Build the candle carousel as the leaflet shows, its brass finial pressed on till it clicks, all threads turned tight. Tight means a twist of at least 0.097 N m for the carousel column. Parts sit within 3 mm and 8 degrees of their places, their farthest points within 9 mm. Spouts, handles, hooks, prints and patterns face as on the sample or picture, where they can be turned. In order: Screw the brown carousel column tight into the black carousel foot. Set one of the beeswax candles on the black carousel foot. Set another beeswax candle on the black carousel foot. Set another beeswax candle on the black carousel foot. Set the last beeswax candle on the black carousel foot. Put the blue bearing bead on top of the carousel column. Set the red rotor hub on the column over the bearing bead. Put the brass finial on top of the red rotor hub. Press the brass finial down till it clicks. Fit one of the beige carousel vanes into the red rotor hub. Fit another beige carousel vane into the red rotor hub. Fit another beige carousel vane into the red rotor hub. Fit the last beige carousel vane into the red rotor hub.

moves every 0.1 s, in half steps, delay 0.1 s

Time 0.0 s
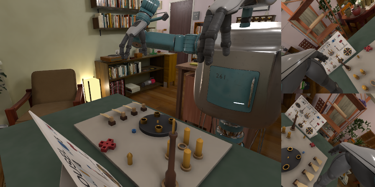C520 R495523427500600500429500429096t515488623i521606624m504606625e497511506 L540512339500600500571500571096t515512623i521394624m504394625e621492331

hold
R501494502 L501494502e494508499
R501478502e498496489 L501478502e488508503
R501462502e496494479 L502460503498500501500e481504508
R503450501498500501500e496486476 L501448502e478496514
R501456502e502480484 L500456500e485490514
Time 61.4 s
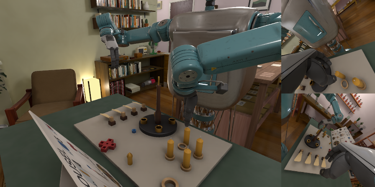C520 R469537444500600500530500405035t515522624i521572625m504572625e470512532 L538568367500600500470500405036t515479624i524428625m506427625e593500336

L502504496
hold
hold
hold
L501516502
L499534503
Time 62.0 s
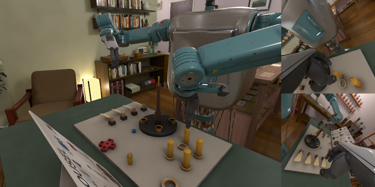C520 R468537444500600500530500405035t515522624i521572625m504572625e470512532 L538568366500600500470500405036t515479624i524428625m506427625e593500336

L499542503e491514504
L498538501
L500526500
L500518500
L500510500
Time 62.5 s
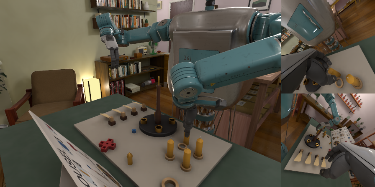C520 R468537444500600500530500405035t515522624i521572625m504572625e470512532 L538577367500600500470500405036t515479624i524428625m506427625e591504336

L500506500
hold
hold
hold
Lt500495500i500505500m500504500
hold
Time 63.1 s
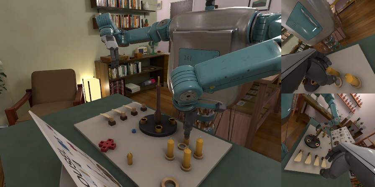C520 R468537444500600500530500405035t515522624i521572625m504572625e470512532 L538579367500600500470500405034t515478624i524429625m506428625e591505336

Lt500495500i500505500m500504500
Lt500496500i500505500m500504500
Lt500496500i500505500m500504500
Lt500496500i500505500m500504500
Lt499496500i500505500m500504500
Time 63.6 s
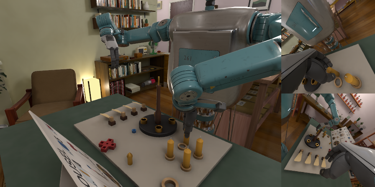C520 R468537444500600500530500405035t515522624i521572625m504572625e470512532 L538579367500600500470500405020t516471624i524437625m506435625e591505336

Lt499496500i500505500m500504500
Lt500496500i499506500m500504500
Lt501500500i499502500m500505500
Li499500499m500502500
Lt501487496i499507497m500504498
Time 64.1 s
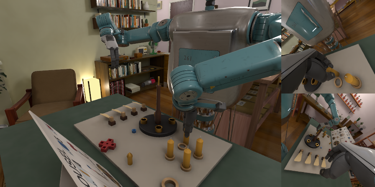C520 R469537444500600500530500405035t515522624i521572625m504572625e470512532 L538578367500600500470500405014t515470625i524441626m506440625e591505336

Lt502475491i498512496m499507496
Lm499508496
L500492500
L500478500m500509496
L491466501t502480493
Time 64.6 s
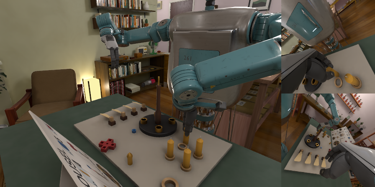C520 R468537444500600500530500405035t515522624i521572625m504572625e470512532 L538577367500600500470500405010t515466624i524442626m506440625e592504336

L474464500500496500500
L450464504500492500500
L427464512500488500500e445484522
L412464527498486501500
L407468540498484501500
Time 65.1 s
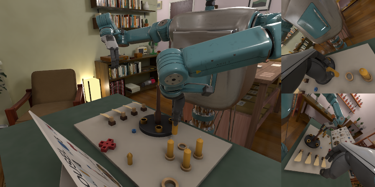C520 R468537444500600500530500405035t515522624i521572625m504572625e470512532 L523567370500600500477500403010t515466624i524442626m506440625e581500341

L414476554500484500500t502478491i497512495m500510495
L422488568500484500500t502475490i497514495m499511495e438496543
L435498579500484500500t503472488i497515494m499513494e448496541
L451508585499484503500t503475490i498514495m499511495e462500532
L468516576499488503500t504473489i497515494m500513494
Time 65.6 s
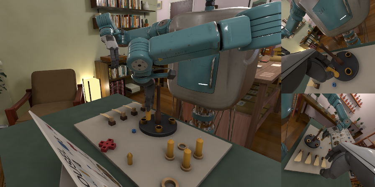C520 R468537444500600500530500405035t515522624i521572625m504572625e470512532 L504564389500600500492500400009t514466624i524443626m506440625e565500352

L486520555t504471487i497515493m500513493
L493518533501498502500t503474489i497514494m500512494
L498516516t503480493i497511496m500509496
L501512504i497510496
L502508499
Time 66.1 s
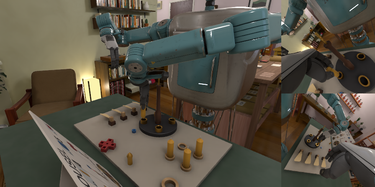C520 R469537444500600500530500405035t515522624i521572625m504572625e470512532 L502569397499600500495500400010t514466624i524443626m507440625e563502355

hold
hold
L500500500
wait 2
L502508499
L504516499
L502520499
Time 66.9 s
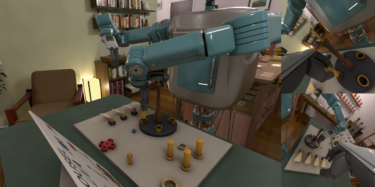C520 R468537444500600500530500405035t515522624i521572625m504572625e470512532 L503571397499600500495500400010t514466624i525443625m507440625e563504354

L498520501
L498522501
L500522500t504478491m499510495
L500522500t505475490i497512495m499512494e498506504
L500522500t505472488i496514494m499513493
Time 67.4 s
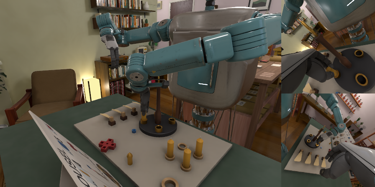C520 R469537444500600500530500405035t515522624i521572625m504572625e470512532 L502575397499600500495500400009t514466624i525443625m507440624e563506355

L502520499499500498500t505471487i496514494m499513494
Lt504470487
Li497514494
hold
L500516500t503477491i498511496m499509496
L500508500t501492498i499504499m500503499
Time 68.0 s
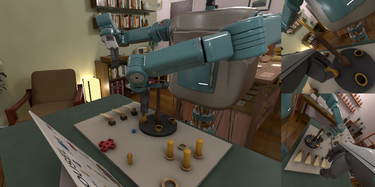C520 R469537444500600500530500405035t515522624i521572625m504572625e470512532 L502575397499600500495500400009t514466624i524444625m506440624e562506356

L498500501t500501500i500499500m500499500
L498498501t500501500i499499500
Lt500501500i500498500m500498500
Lt500502500i500498500m500498500
Lt501505500i500492500m500494500
Lt501511500i501485500m500489501
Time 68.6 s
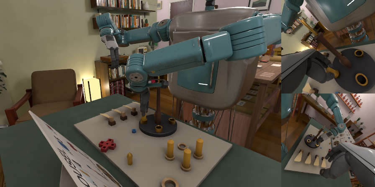C520 R469537444500600500530500405035t515522624i521572625m504572625e470512532 L502575397500600500495500400016t513470624i524440625m506437624e562506356

L500496500t501509500i500488500m500491501
L500482500t501505500i500494500m500495501
L500464500
L500454500500498500500
L501454497500494500500e506468491
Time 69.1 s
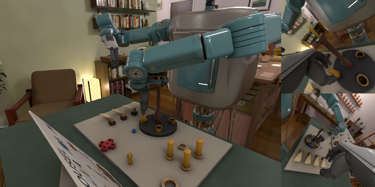C520 R468537444500600500530500405035t515522624i521572625m504572625e470512532 L502570397500600500495500400036t515479624i524428625m506428625e563503355

L501462494502482499500e518468483
L505474489502466499500e530472473
L511486476500448500500e550470460
L516494463500436500500e561468455
L522500450500432500500e570464457
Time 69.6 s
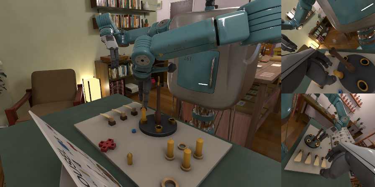C520 R468537444500600500530500405035t515522624i521572625m504572625e470512532 L503562393500600499526499403036t515479624i524428625m506427626e573494346

L527504439500432500500e571458463
L530508430500430500500e571454470
L534510420500430500500e563452480
Re500496500 L537512411501430502500e561450487
L541514409500432500500e553452494
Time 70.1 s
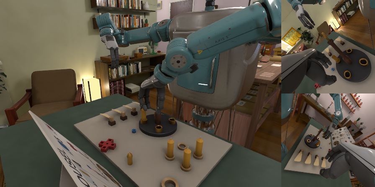C520 R468537444500600500530500405035t515522624i521572625m504572625e470512532 L511564375500600499578500438036t515479624i524428625m506427626e591482339

L538516413500438500500e542460499
L533512419500442500500e529460505
L528510434502452499500e513468508
L520506454502464499500e519486500
L513504472499476498500e522512490
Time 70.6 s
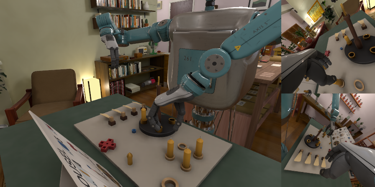C520 R469537444500600500530500405035t515522624i521572625m504572625e470512532 L520567354500600500599500484036t515479624i524428625m506427626e599474339

L506502484499484498500e523520487
L502502492500490500500e515520490
L499500496e510514493
Le507510496
hold
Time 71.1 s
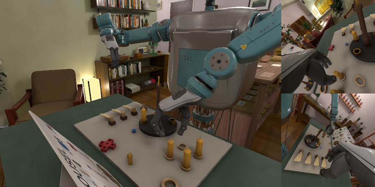C520 R468537444500600500530500405035t515522624i521572625m504572625e470512532 L521568351500600500600500495036t515479624i524428625m506427626e603478337

hold
R500500500 L500500500
hold
L500512500
L500530500e506540487
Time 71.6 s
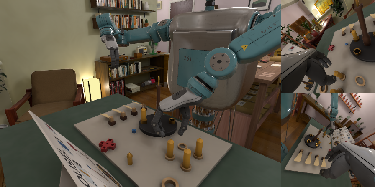C520 R469537444500600500530500405035t515522624i521572625m504572625e470512532 L521569351500600500600500495036t515479624i524428625m506427626e603479336

L500540500e509558485
L500542500e510558486
L500532500e506546491
L500520500e508530495
L500512500e505522497
